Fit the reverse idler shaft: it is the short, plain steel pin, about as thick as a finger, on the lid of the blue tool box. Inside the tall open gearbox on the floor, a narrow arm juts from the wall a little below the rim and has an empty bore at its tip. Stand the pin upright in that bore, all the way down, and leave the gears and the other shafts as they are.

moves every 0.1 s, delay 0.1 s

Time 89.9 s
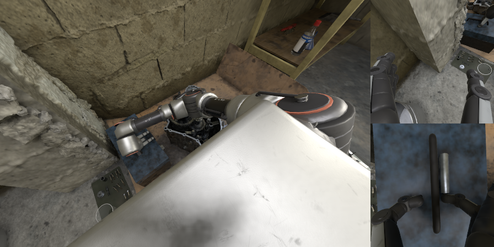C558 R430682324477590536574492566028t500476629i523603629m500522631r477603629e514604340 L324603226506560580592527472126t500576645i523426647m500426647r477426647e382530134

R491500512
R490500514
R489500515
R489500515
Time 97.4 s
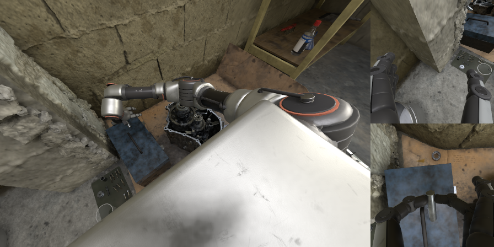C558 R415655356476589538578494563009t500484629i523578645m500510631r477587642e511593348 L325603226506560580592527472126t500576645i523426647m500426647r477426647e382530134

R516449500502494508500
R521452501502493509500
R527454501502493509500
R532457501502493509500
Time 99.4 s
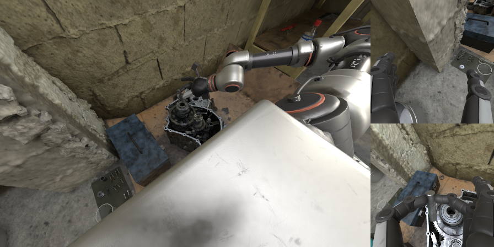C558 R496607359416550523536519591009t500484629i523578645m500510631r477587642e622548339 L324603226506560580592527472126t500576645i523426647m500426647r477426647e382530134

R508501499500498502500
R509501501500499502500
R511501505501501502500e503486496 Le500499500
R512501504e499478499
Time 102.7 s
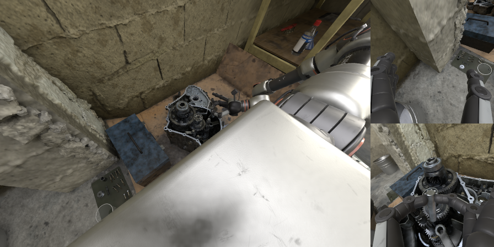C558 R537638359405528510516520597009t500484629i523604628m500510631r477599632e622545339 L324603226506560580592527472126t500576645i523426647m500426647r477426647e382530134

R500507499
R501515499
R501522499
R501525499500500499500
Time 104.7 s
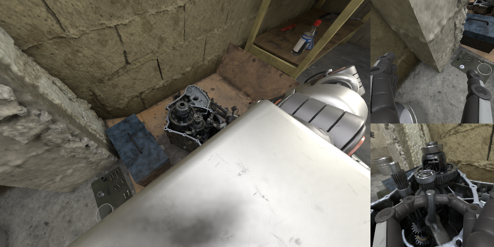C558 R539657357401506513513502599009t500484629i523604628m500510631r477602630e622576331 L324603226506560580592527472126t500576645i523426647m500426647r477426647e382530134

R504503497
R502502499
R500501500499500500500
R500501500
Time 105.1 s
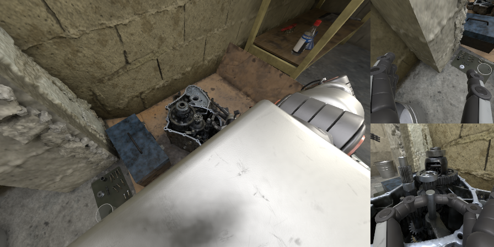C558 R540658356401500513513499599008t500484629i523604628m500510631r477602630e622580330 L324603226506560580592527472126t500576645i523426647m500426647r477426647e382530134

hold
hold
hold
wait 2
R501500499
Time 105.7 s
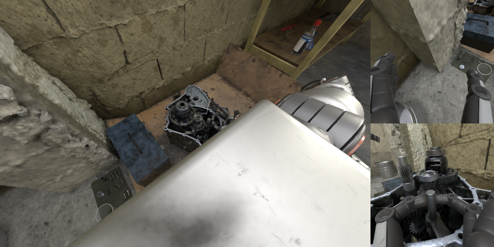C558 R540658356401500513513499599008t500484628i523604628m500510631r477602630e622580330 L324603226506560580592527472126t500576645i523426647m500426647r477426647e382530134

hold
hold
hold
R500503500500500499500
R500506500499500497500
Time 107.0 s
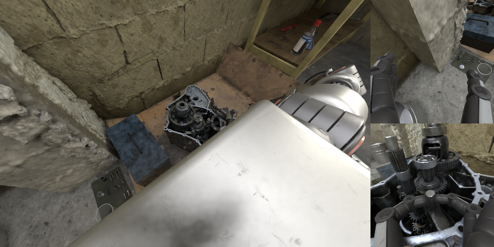C558 R540664356404523513513500599009t500484629i523604628m500511631r477602630e623573333 L325603226506560580592527472126t500576645i523426647m500426647r477426647e382530134

hold
hold
Rt500510494m500483489r500501499
Rt500501499m500498499r500501500
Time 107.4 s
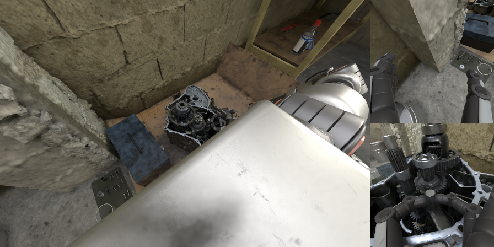C558 R540664356404524513513500599009t500484629i523604628m500511631r477602630e623572333 L325603226506560580592527472126t500576645i523426647m500426647r477426647e382530134

Rt500499500m500501500r500499500
Rt500498500m500502500r500499500
Rt500497500m500503500r500500501
Rt500497500m500503500r500501500
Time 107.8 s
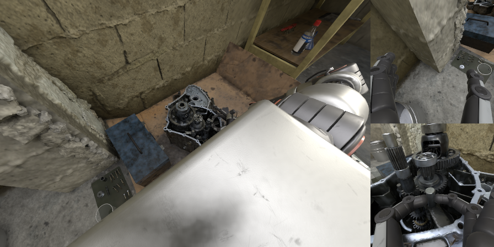C558 R540664356404525513513500599011t500483629i523604628m500511631r477600631e623572333 L324603226506560580592527472126t500576645i523426647m500426647r477426647e382530134

Rt500493500m500511500r500501499
R500501501t500492500i500499501m500515499r500501499
Rt500495500m500516499
Rm500513499r500503497
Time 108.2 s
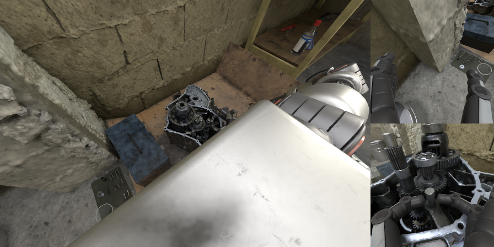C558 R540664356404525513513499599025t500476629i523604628m500519630r477599632e623572333 L324603226506560580592527472126t500576645i523426647m500426647r477426647e382530134

hold
hold
Rm500505501
hold
Rm500503502
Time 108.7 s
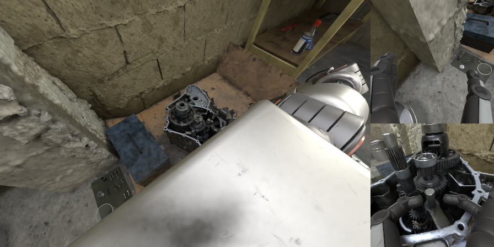C558 R540664356404525513513499599034t500475629i523603629m500526630r477599632e623572333 L325603226506560580592527472126t500576645i523426647m500426647r477426647e382530134

hold
Rm500502502
Rm500501501
R501498501m500500501
R501493500m500500501
R503482499499500500500m500499501
R506471499499500499500m500497500
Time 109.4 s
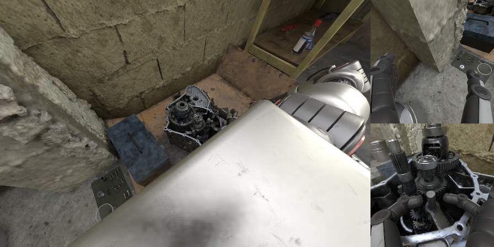C558 R541660355404525513513500599034t500475629i523603629m500526632r477599632e623567334 L324603226506560580592527472126t500576645i523426647m500426647r477426647e382530134

R511466499499500496500m500497499
R515467498499500492500
R519469497499499491500
R522471497499499491500
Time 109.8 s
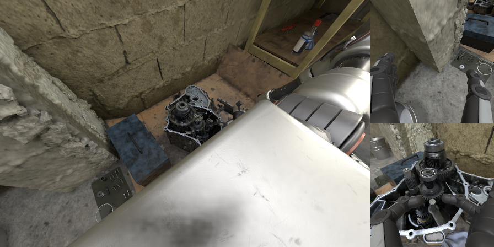C558 R548646355407536513513500599031t500475629i523603629m500523631r477599632e622545339 L324603226506560580592527472126t500576645i523426647m500426647r477426647e382530134

R521476497499500492500
R518482497499500494500
R514488498499500496500
R511492499499499497500
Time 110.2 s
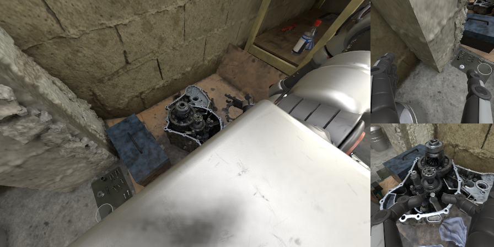C558 R556638354412545513514500599031t500475629i523603629m500523631r477599632e617529341 L324603226506560580592527472126t500576645i523426647m500426647r477426647e382530134

R507496499499499498500
hold
R500500500
hold
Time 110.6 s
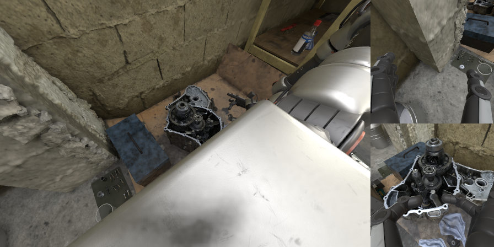C558 R558637353412547511513500599031t500475629i523603629m500523631r477599632e616526342 L324603226506560580592527472126t500576645i523426647m500426647r477426647e382530134

hold
hold
hold
hold
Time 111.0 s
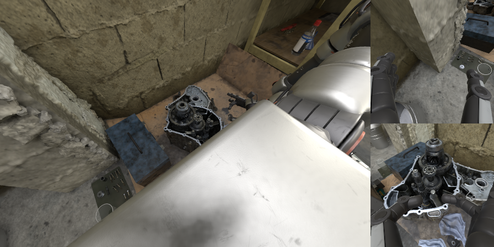C558 R558637353412547511513500599031t500475629i523603629m500523631r477599632e616526342 L324603226506560580592527472126t500576645i523426647m500426647r477426647e382530134

hold
hold
hold
hold
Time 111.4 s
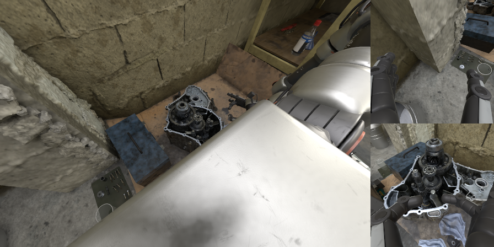C558 R558637353412547511513500599031t500475629i523603629m500523631r477599632e616526342 L324603226506560580592527472126t500576645i523426647m500426647r477426647e382530134

done
